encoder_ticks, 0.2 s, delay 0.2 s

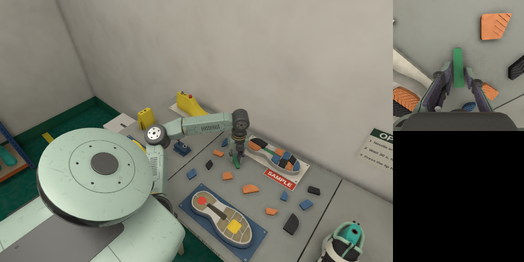R joints -52 109 77 98 69 100 -99, 714 -3 24, 0 0 -100, -76 65 0, 28. Torso joints 476. Base. Camera 56 -383 916, 52 50 -69, 67 -74 -3
1458,3285,2924,3159,2836,3184,920,28,476,0,0,2048

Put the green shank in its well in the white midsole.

1458,3285,2924,3159,2835,3184,920,15,476,0,0,2048
